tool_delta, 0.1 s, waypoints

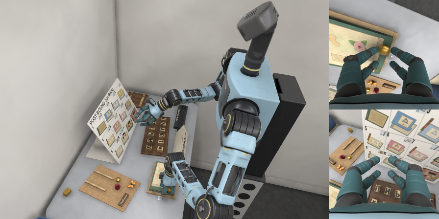R -50 874 938, -75 65 -13, -17 0 99, 16, tips 19 -16 131, 19 16 131, -19 16 131, -19 -16 131. L 102 1034 640, -8 100 0, 9 0 -100, 27, tips 18 22 131, 19 -21 131, -19 -21 131, -19 21 131. Base. Camera 1083, 6 64 76, 100 -9 0

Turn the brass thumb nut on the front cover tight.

R500500500501500501500t500500500i500501500m500500501 L507513500493499405499t500500500i500500500m500500500r500500500 B501499500
